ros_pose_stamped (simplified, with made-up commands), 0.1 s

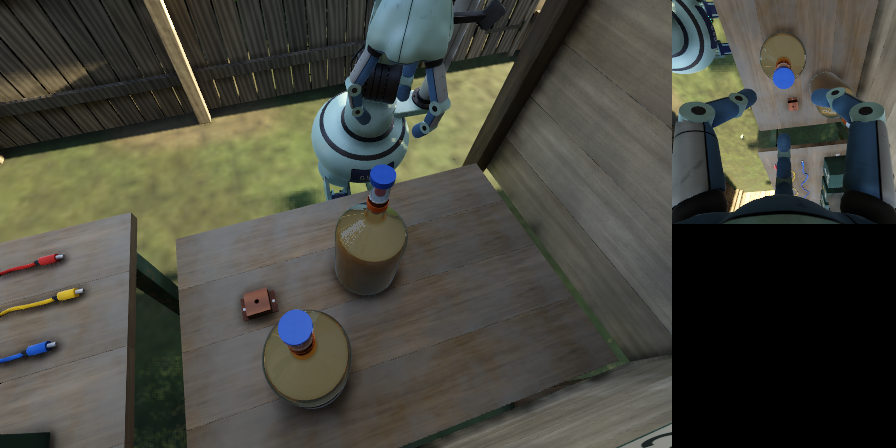R 342 -116 1207, 1 0 -100, 83 -56 1, 69, tips 0 -43 146, 37 21 146, -37 21 147. Base. Camera 673 -282 1497, -51 13 -85, 23 97 0
pose: {position: {x: 0.3417, y: -0.1163, z: 1.2066}, orientation: {x: 0.884, y: 0.468, z: 0.006, w: 0.002}}
gripper: {position: 0.0690}
thumb: {thumb_x: 0.0000, thumb_y: -0.0425, thumb_z: 0.1462}
index: {index_x: 0.0367, index_y: 0.0211, index_z: 0.1462}
middle: {middle_x: -0.0369, middle_y: 0.0213, middle_z: 0.1468}
base: {forward: 0.0000, left: 0.0000, turn_left: 0.000}

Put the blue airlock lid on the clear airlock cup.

pose: {position: {x: 0.3417, y: -0.1162, z: 1.2226}, orientation: {x: 0.884, y: 0.467, z: 0.005, w: 0.000}}
gripper: {position: 0.0689}
thumb: {thumb_x: 0.0000, thumb_y: -0.0427, thumb_z: 0.1463}
index: {index_x: 0.0362, index_y: 0.0210, index_z: 0.1463}
middle: {middle_x: -0.0371, middle_y: 0.0215, middle_z: 0.1470}
base: {forward: -0.0001, left: -0.0001, turn_left: 0.000}
